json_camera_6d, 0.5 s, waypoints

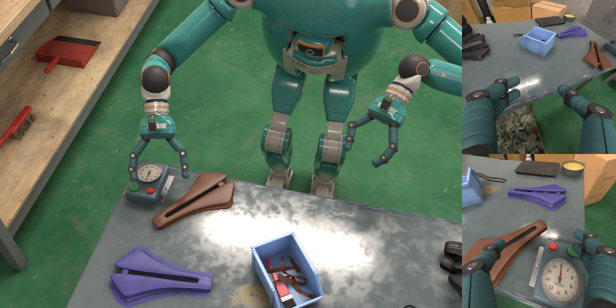R -178 49 1291, 4 100 -1, -100 4 -2, 109, tips 0 -64 146, 12 63 147, -12 63 147. L 317 -3 1246, -51 86 3, -77 -47 43, 60, tips 0 39 146, 12 -38 147, -12 -38 147. Camera 1089, -2 -66 -75
{"right": {"position": [-0.178, 0.049, 1.291], "rotation": [0.022, -0.016, -1.000, -0.999, 0.045, -0.023], "gripper": 0.109, "thumb": [0.000, -0.064, 0.146], "index": [0.012, 0.063, 0.147], "middle": [-0.012, 0.063, 0.147]}, "left": {"position": [0.317, -0.003, 1.246], "rotation": [-0.379, -0.198, -0.904, -0.771, -0.472, 0.427], "gripper": 0.060, "thumb": [0.000, 0.039, 0.146], "index": [0.012, -0.038, 0.147], "middle": [-0.012, -0.038, 0.147]}}

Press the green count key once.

{"right": {"position": [-0.183, 0.051, 1.296], "rotation": [-0.010, -0.007, -1.000, -1.000, 0.011, 0.010], "gripper": 0.110, "thumb": [0.000, -0.064, 0.146], "index": [0.012, 0.063, 0.147], "middle": [-0.012, 0.063, 0.147]}, "left": {"position": [0.317, -0.002, 1.246], "rotation": [-0.379, -0.198, -0.904, -0.771, -0.472, 0.427], "gripper": 0.061, "thumb": [0.000, 0.039, 0.145], "index": [0.012, -0.038, 0.147], "middle": [-0.012, -0.038, 0.147]}}
